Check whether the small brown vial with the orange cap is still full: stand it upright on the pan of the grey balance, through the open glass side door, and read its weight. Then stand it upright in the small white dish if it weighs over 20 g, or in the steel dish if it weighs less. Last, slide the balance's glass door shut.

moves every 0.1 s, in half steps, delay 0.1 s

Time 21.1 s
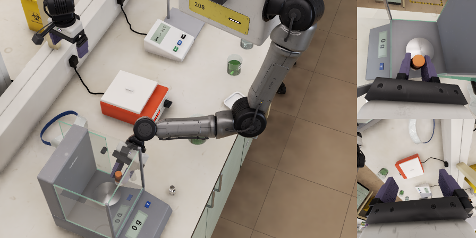C552 R417802554500600500417500556094e409705618 L456871480453558433418500557027e561841517

L554494601500504500500e560526546
L550490605499510498500e557522543
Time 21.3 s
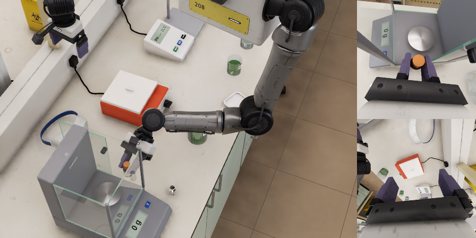C552 R417802554500600500417500556094e409705618 L463870493452558434419499558027e567844521

L545488606499514498500e553518541
L545486609500516500500e556514539
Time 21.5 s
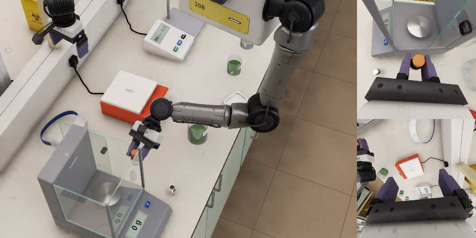C552 R417802554500600500417500556094e409705618 L468869504450558436422500562027e573846526

L546486607500518500500e557512536
L551490606500520500500e560508530
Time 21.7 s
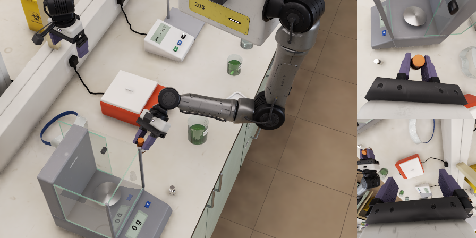C552 R417802554500600500417500556094e409705618 L472868512447558439425500566027e578847529

L554492604500524500500e563506528
L557492601500526500500e566502522
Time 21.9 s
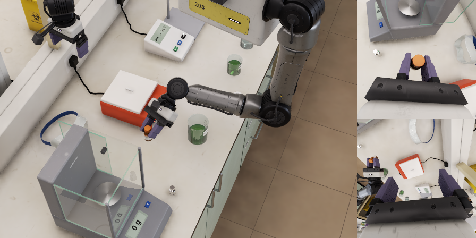C552 R417802554500600500417500556094e409705618 L477866523442558443430500571027e585847532

L563494599500526500500e570500517
L569498596500528500500e573496509
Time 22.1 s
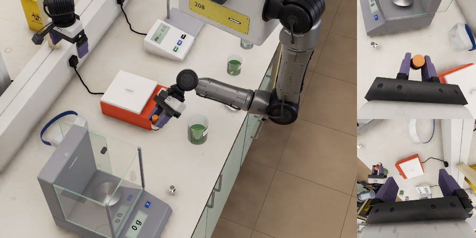C552 R417802554500600500417500556094e409705618 L483866533437558449437500577027e592847534

L573500593500530500500e576492503
L578504586500534500500e579488494
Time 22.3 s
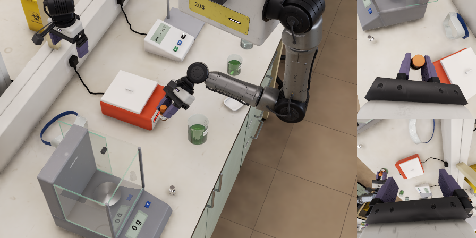C552 R417802554500600500417500556094e409705618 L491865543432558455445500583027e600847535

L583506582500536500500e582482485
L589510577500536500500e581476476
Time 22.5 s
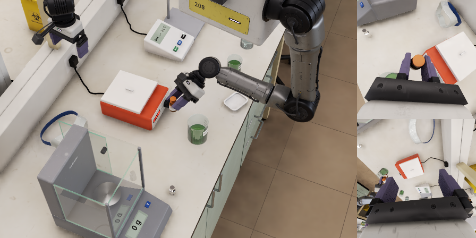C552 R417802554500600500417500556094e409705618 L501866554426558466459500591027e608845533

L592512571500538500500
L593516563500540500500
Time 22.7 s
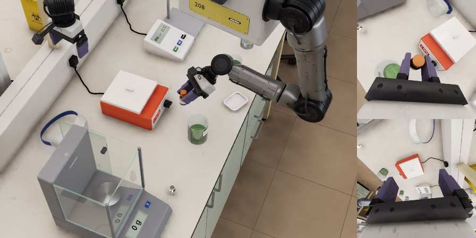C552 R417802554500600500417500556094e409705618 L511867562422558476471500596027e617842530

L595518556500542500500
L597520549500542500500
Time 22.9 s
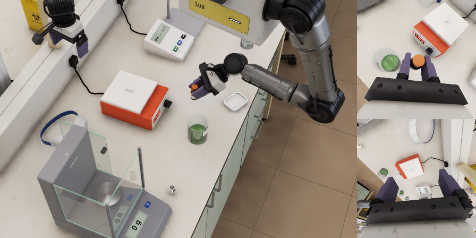C552 R417802554500600500417500556094e409705618 L518868566420558485482500598027e625838526

L596520542501540502500e561458445
L595522535501540502500
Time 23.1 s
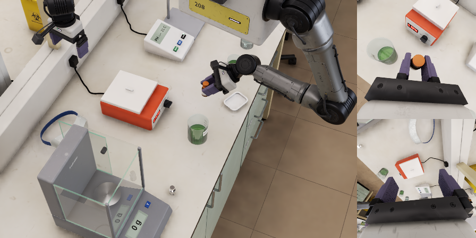C552 R417802554500600500417500556094e409705618 L531871572419558500500500600027e631834521

L594524528500540500500
L596526524500540500500
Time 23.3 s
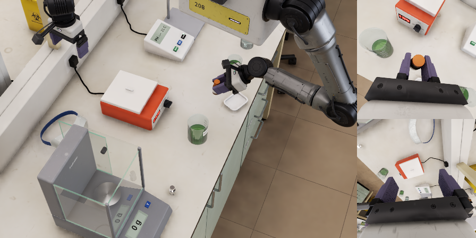C552 R417802554500600500417500556094e409705618 L541873576419558511514500599027e637829516

L594526518500540500500
L587526513502536499500
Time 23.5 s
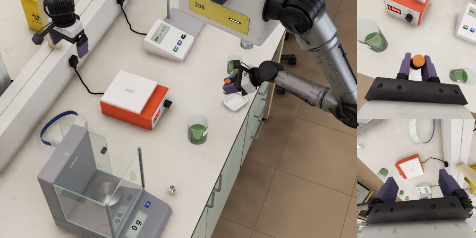C552 R417802554500600500417500556094e409705618 L548875577421558520525500597027e641824511

L577522508500532500500
L563520507500528500500
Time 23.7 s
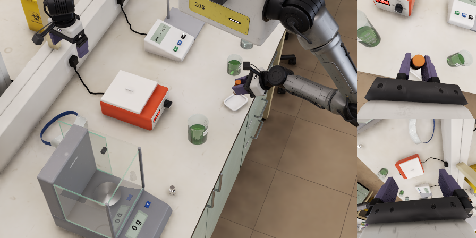C552 R417802554500600500417500556094e409705618 L557878578424558530537500593027e644820508

L549516505500522500500
L528508502
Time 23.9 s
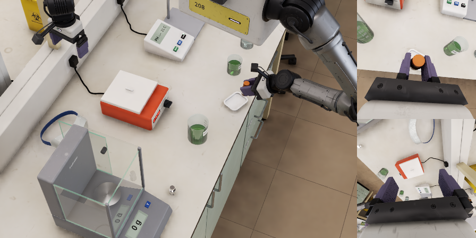C552 R417802554500600500417500556094e409705618 L564880579428558538547500588027e646817506

hold
L500500500
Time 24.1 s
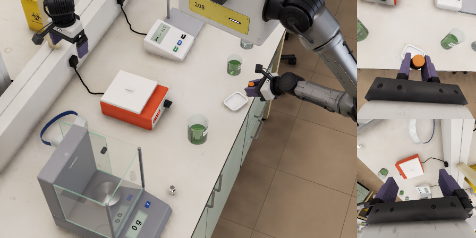C552 R417802554500600500417500556094e409705618 L566880579428558539548500588027e646817506

hold
hold
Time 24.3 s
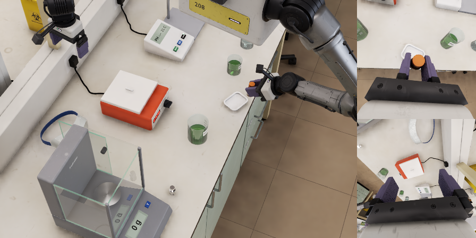C552 R417802554500600500417500556094e409705618 L566880579428558539548500588027e646817506

hold
L481516508500502500500
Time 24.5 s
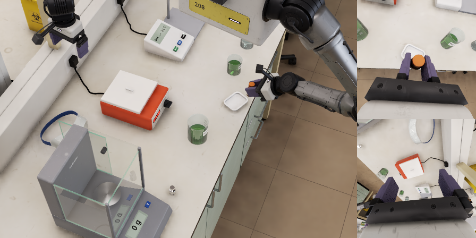C552 R417802554500600500417500556094e409705618 L566880579428558539548500588027e646817506

L465532517
L448546523
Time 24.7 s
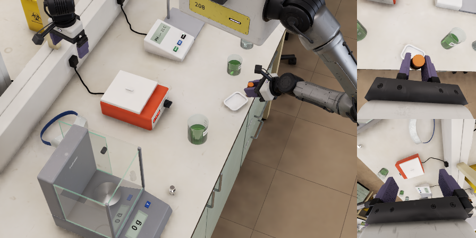C552 R417802554500600500417500556094e409705618 L562883581429558540549500587027e643821507

L450550524
L460552518
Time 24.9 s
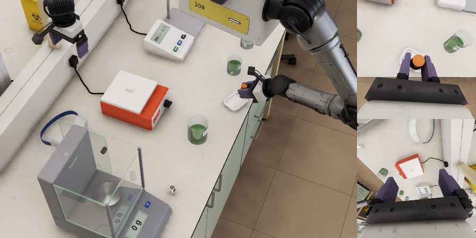C552 R417802554500600500417500556094e409705618 L557889583429558540549500587027e638826509

L476548512
L491540505500500497500
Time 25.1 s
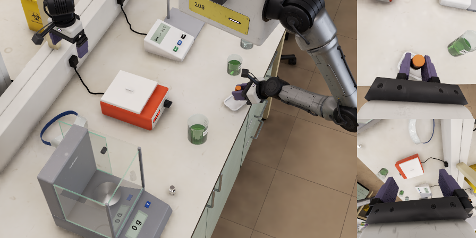C552 R417802554500600500417500556094e409705618 L554895585429558540549500587027e635829512

L498528501500500497519
L499514498
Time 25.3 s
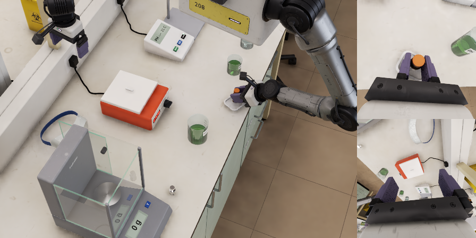C552 R417802554500600500417500556094e409705618 L553897585429558540548499587027e634830514

L502506499
hold
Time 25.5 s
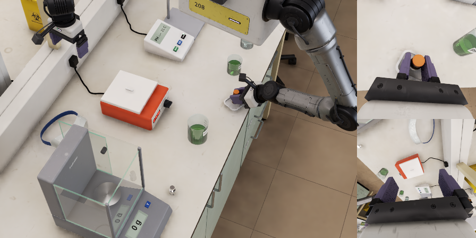C552 R417802554500600500417500556094e409705618 L553898585429558540549499587034e634830514

hold
hold
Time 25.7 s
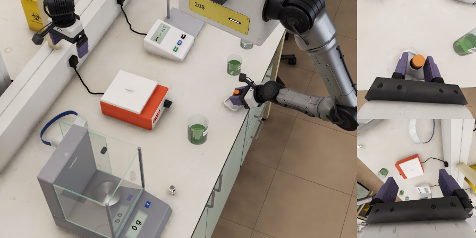C552 R417802554500600500417500556094e409705618 L553898585429558540549499587046e634830514

hold
hold
L500472500
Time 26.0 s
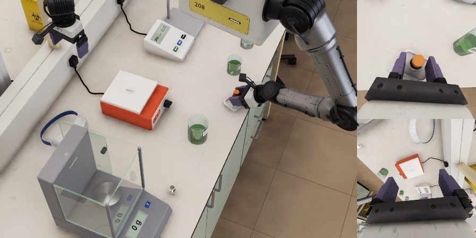C552 R417802554500600500417500556094e409705618 L553898585429558540549499587046e634830514

L500442500
L497414497
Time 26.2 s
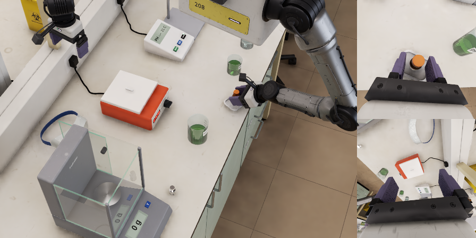C552 R417802554500600500417500556094e409705618 L553894585429558540549499587046e634829511

L491402492500498500500
L465412472500488500500
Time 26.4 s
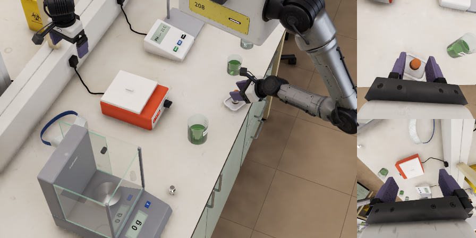C552 R417802554500600500417500556094e409705618 L553885584429559540548499587046e634827506

L438430448500476500500e481498474
L416448432500470500500
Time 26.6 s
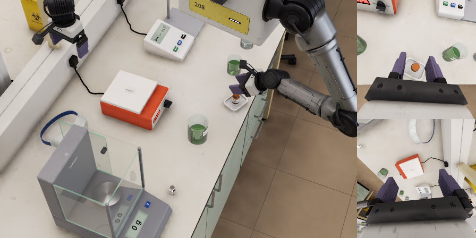C552 R417802554500600500417500556094e409705618 L547875579427559534541499591046e632826503

L410456427500468500500
L408462426500466500500
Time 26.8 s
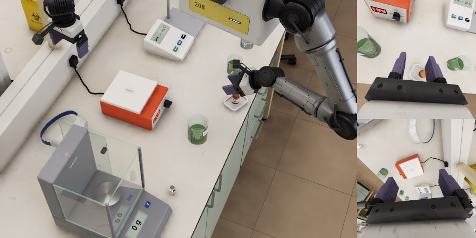C552 R417802554500600500417500556094e409705618 L540871573424559527533499594046e629828502

L409464427500464500500
L408468426500462500500
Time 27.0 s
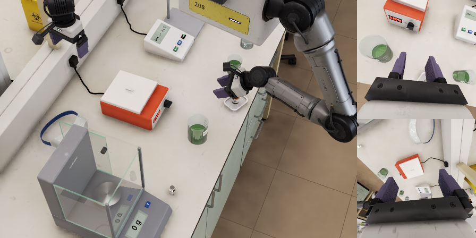C552 R417802554500600500417500556094e409705618 L531867566421559518522499598046e624830502

L407472427500460500500
L405474428500460500500e434532512
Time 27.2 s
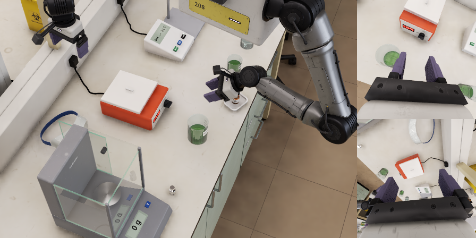C552 R417802554500600500417500556094e409705618 L521864558420559507508499600046e619833503

L406476430499460498500e427532512
L405480428499460498500e422532516
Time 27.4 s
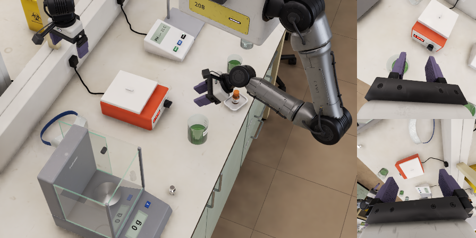C552 R417802554500600500417500556094e409705618 L509861549420560493491499600046e611836504

L406484430500460500500e420530523
L408486431500458500500e415528527
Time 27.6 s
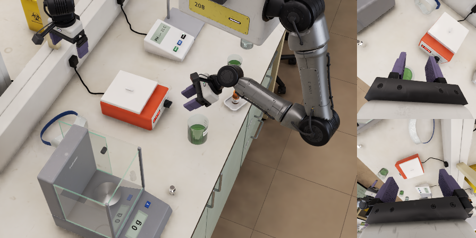C552 R417802554500600500417500556094e409705618 L501859543422560484480499598046e603839506

L410488434499458498500e412522530
L409492436499460498500e408518534
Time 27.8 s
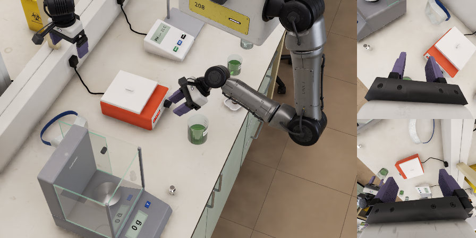C552 R417802554500600500417500556094e409705618 L492858536425560473465499594046e594842509

L410494437499460498500e406514535
L411496439500458500500e403510535
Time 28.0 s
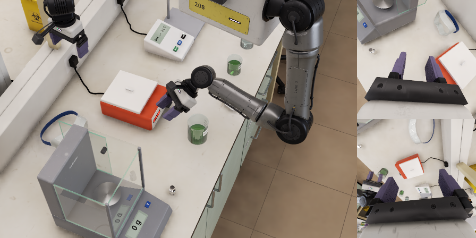C552 R417802554500600500417500556094e409705617 L482857530430560463453499588046e585843512

L413496440500458500500e401502534
L414500442499460498500e399494533
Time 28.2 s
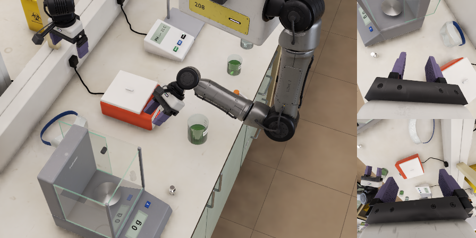C552 R417802554500600500417500556094e409705618 L471857522438561450437499577046e574844516

L417502445499462498500e401488532
L425502451500464500500e407484529
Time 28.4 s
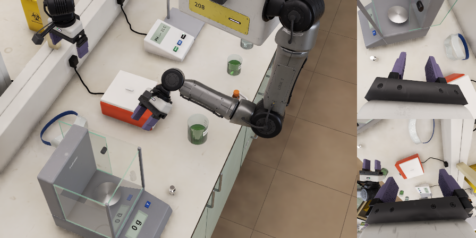C552 R417802554500600500417500556094e409705618 L462857516446561442427500568046e564842519

L433502458500468500500e414480526
L446504464499474498500e427478520
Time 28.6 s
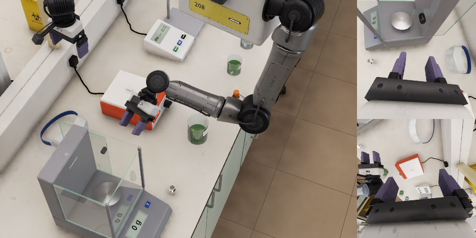C552 R417802554500600500417500556094e409705618 L457857513452561437421500561046e555840522

L458502472499480498500e444480514
L477502485500488500500
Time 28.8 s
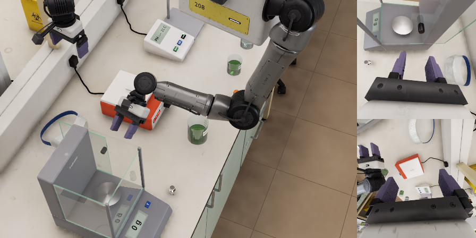C552 R417802554500600500417500556094e409705618 L451857509458561433415500553046e549838523

hold
hold
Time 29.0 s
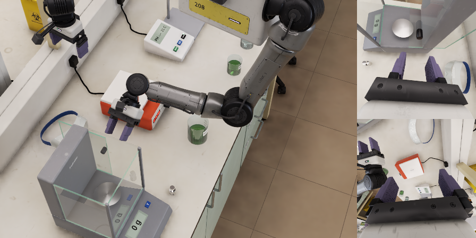C552 R417802554500600500417500556094e409705618 L449857508460561432414500550046e547838524

hold
L489504481500494500497e484488485
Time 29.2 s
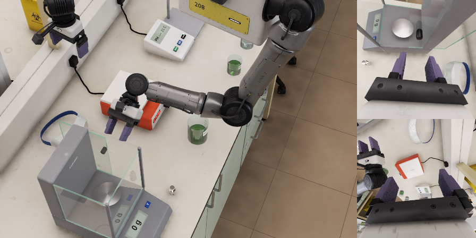C552 R417802554500600500417500556094e409705618 L449857508460561432414500550046e548838524

L478506461500490500494e469480479
L471506451500486500500e462474474
